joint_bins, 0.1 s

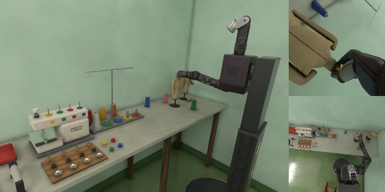R joints 24 42 -25 105 -9 -34 -32, 629 -279 314, 81 -58 -7, 59 81 2, 2, tips 12 29 104, 13 50 105, 6 38 53, -8 34 48, -18 34 44. Torso joints 761. Base. Camera -258 1207 625, 63 -72 -30, -74 -67 5

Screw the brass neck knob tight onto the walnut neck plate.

128 121 129 130 120 117 127 0 128 128 128 128 128 128 128 128 128 128 128 128 128 128 128 128 128 128 128
